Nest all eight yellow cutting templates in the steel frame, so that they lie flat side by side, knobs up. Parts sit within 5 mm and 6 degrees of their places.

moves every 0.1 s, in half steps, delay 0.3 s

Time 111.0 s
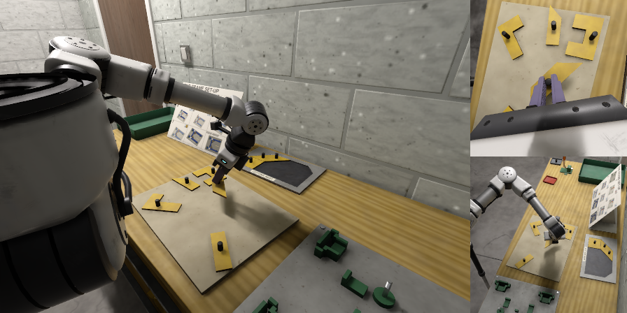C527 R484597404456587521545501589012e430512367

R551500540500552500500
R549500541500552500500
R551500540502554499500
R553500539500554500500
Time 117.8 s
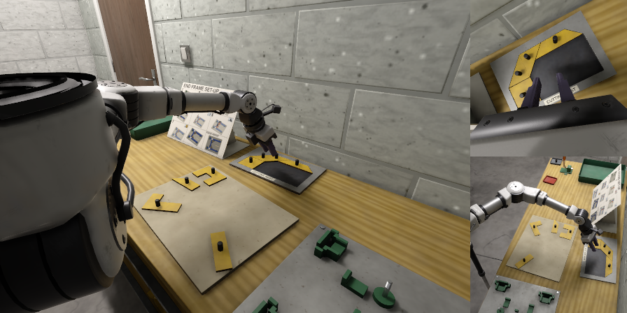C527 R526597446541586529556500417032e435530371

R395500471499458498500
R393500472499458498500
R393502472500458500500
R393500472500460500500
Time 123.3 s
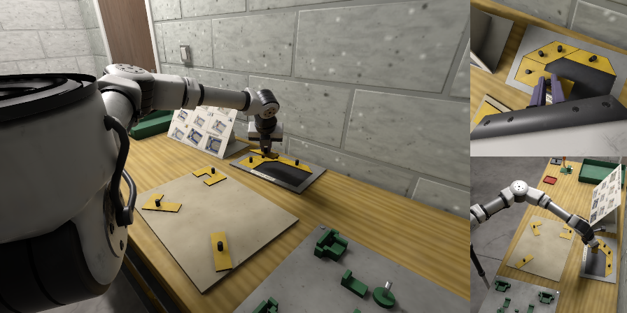C527 R527597451509586550599499484012e447524373

R516552507
R504538502
R499520503
R500508500
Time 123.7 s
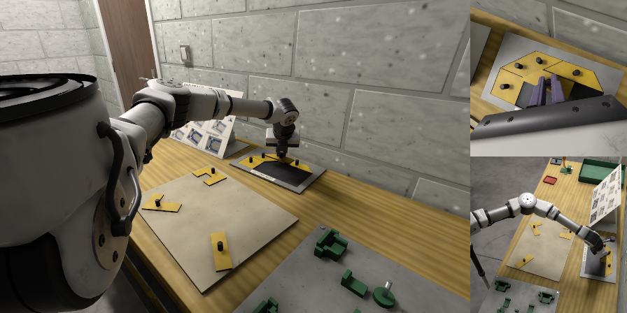C527 R540606456509586550599499484012e464532375

hold
hold
hold
hold
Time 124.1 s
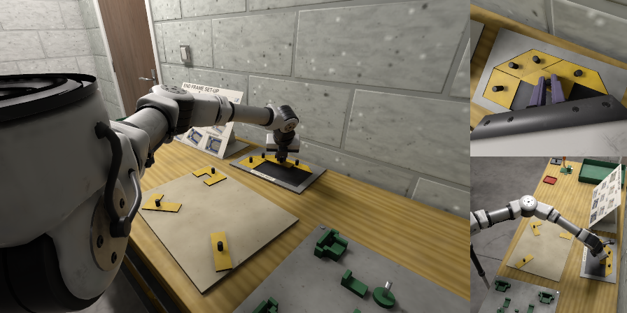C527 R540610456509586550599499484012e465535375

R500502500
R500504500
R499506498
R499508498498500501500
R500508500
R503508501
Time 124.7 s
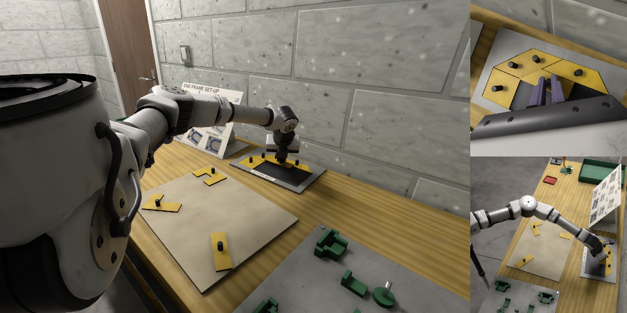C527 R540610456509586550599499484012e465535375

R501508502
hold
R498504501
hold
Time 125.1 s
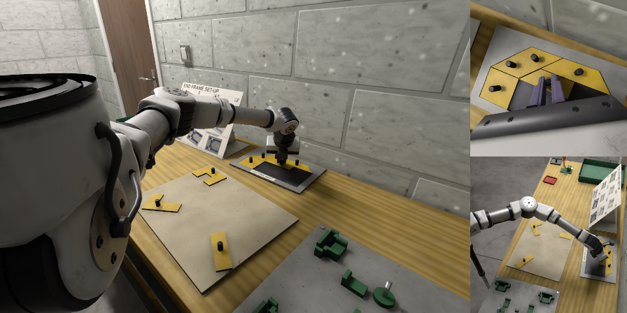C527 R540612456508586550599500484012e466536375

hold
hold
R500502500500500500520
hold
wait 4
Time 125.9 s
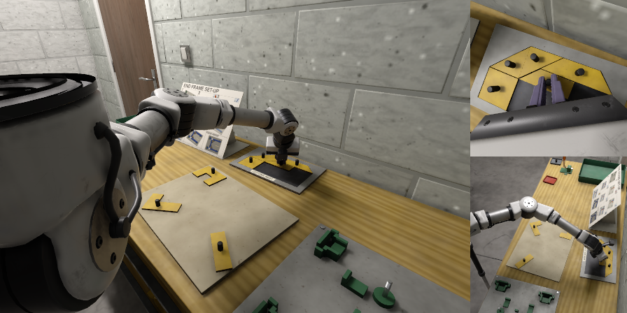C527 R540613456509586550599499484012e466537375

hold
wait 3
R500478500
R498456497
R488432479500502500500
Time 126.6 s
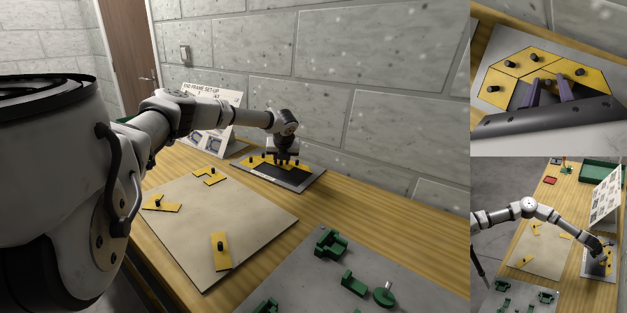C527 R540613456508586550599500484032e466537375

R476428456500508500500
R464440431500518500500e413438493
R456466412497530499500
R453488407496538500500
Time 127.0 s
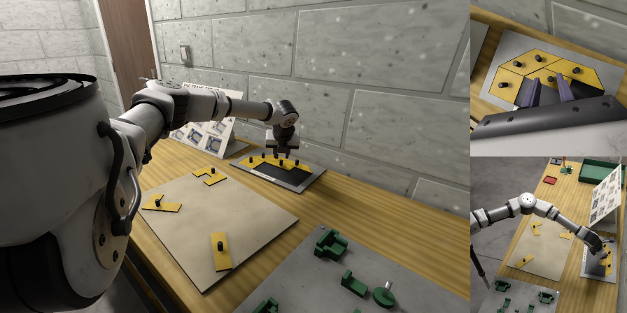C527 R539606454509586550599500484032e463532375

R455498411497540502500
R460500412498542501500
R459502410498542501500
R457502411496542500500
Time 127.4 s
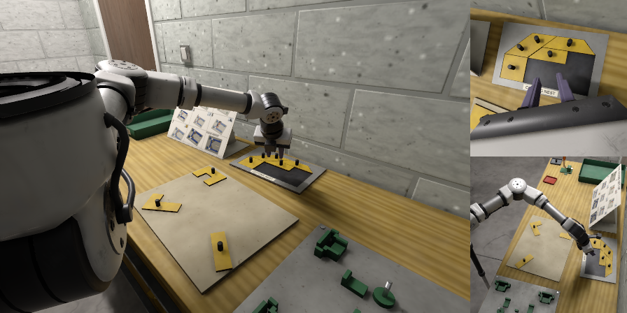C527 R530597437519587546593499463032e444522373

R457502411497542502500
R458500413497544502500
R459502410497544502500
R457502411498542501500
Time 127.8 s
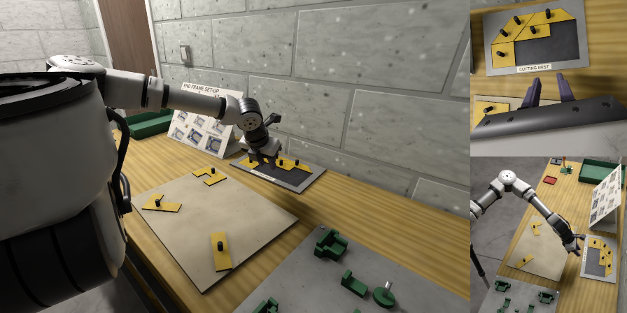C527 R523597421529587540581500442032e427519367

R457502411498542501500
R456500412498542501500
R456500412497542502500
R457500411497542502500
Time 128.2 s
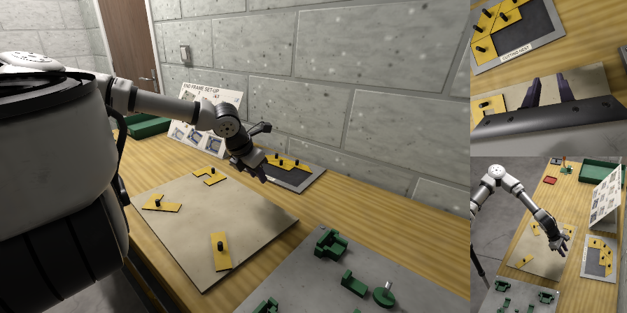C527 R514597402539588528558500419032e413517358

R457502411498542501500
R456502412498542501500
R455502411498540501500
R453502407499538503500
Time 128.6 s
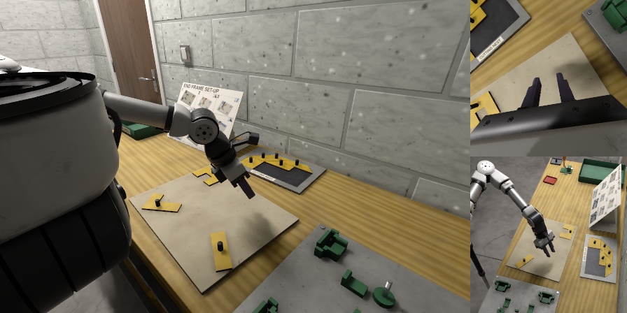C527 R505597384544589515533500406032e401514348

R450506407499536503500
R453510416498526501500
R461514430498514501500
R473520451
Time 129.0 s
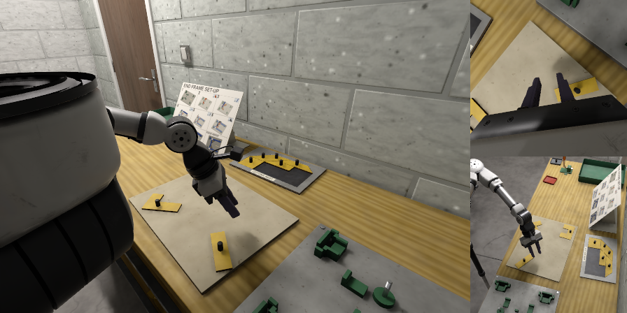C527 R496597366545589503506500400032e391514337

R486524471
R493518488
R498508497
hold
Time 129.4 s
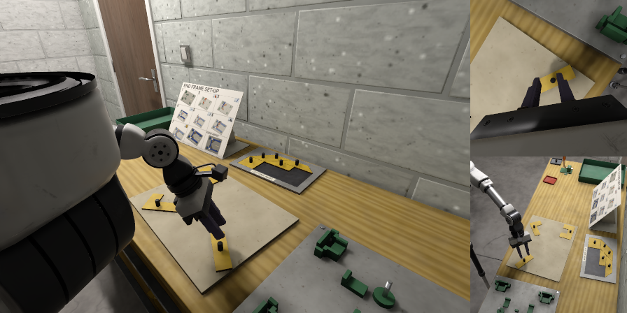C527 R489600353545589499497500400032e385514326

hold
R501512502
R503524501
R503534501
R503536501
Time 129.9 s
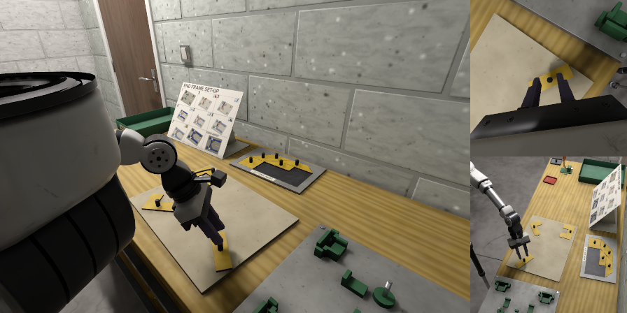C527 R489602352545589498497500400032e384515326

R500532500
R500524500
hold
R500504500
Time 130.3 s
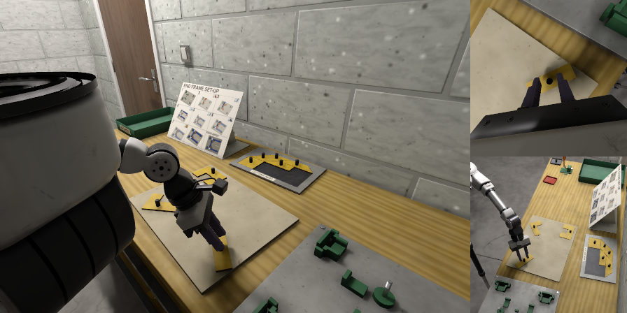C527 R489608353545589498497500400032e385518328

hold
hold
R500500500500502500468
hold
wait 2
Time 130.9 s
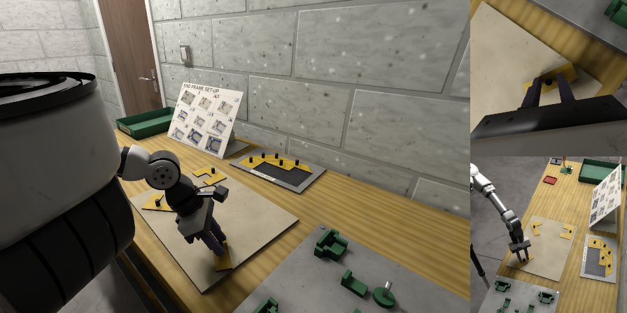C527 R489611353545589498497500400032e385521329

hold
hold
hold
hold
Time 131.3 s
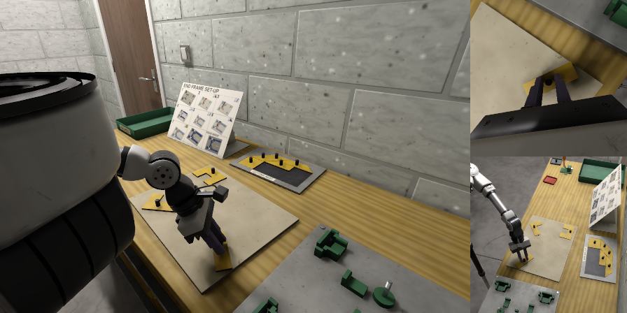C527 R489611353545589498496500400016e385521329

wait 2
R501480502
R504458507
R519442528501498502500
R538440552500494500500
R554452577500488500500
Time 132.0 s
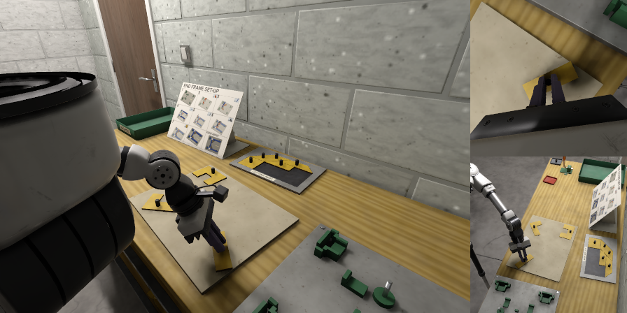C527 R489610353545589498496500400012e385520329

R563468591500484500500
R567482598502480499500
R568490599502476499500
R566496600502476499500
